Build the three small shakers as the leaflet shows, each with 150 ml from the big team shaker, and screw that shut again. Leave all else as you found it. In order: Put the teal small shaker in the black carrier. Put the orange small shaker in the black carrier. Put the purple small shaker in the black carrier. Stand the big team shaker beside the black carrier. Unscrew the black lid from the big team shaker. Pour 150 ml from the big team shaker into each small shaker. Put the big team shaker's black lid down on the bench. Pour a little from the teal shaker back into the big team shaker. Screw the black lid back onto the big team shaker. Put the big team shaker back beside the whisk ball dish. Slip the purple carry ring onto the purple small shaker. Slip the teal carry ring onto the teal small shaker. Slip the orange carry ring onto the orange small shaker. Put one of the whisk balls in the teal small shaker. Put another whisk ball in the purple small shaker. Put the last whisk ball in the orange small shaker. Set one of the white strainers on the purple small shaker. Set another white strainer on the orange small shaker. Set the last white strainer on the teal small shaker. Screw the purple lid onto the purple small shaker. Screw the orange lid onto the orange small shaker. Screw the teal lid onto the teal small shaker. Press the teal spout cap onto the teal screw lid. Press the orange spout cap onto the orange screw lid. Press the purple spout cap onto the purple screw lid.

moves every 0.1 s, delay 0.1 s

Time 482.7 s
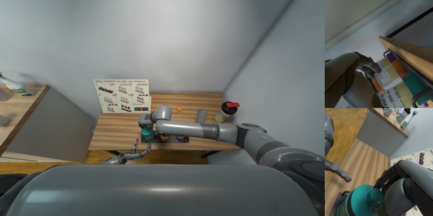C558 R474662316499600500404499527017t516528623i525566625m506559623r486543557e582602282 L467688298539513591408500540080t517502624i528405625m506405625r483404621e410609214 E500558

R501500500
hold
hold
hold
hold
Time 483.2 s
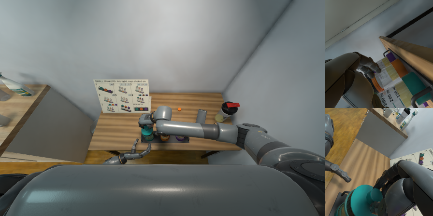C558 R474661315498600500404498527018t516528623i525566625m506559623r486543557e582602281 L467688297539513591408500540080t517502624i528405625m506405625r483404621e410609213 E500558

R500501500
R501501499499500499500t503521493i499486495m500493497
Rt501504499i500497499m500499499
Rt500499500i500501500m500501500
Rt500499500i500501500m500501500
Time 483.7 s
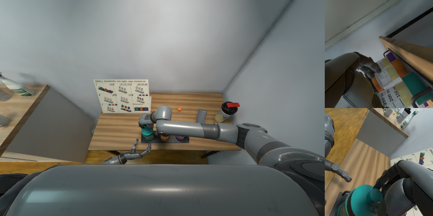C558 R475661315499600499404499527019t516527623i525566625m506559623r486543557e583601282 L467688297539513591408500540080t517502624i528405625m506405625r483404621e410609213 E500558

Rt500499500i500502500m500502500
Rt500498500i500502500m500503500
Rt500494500i501507500m500511501r500499503
Rt501491500i501510500m500518501r500498506
Rt501493500i501507500m500513501r500498507
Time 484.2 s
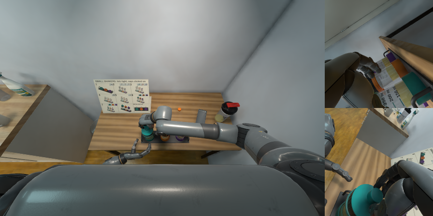C558 R475662315499600499404500527028t516523623i526571625m506564624r487542557e582601282 L467688297539513591408500540080t517502624i528405625m506405625r483404621e410609213 E500558

Rt501497500i500502500m500505500r500499506
Rr500500504
hold
hold
Rr500500501
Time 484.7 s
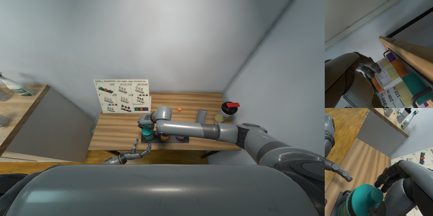C558 R475662315499600499404499527043t517517623i526577625m506576624r487541566e582601282 L467688297539513591408500540080t517502624i528405625m506405625r483404621e410609213 E500558

hold
hold
R500498500
R500495500
R500491500
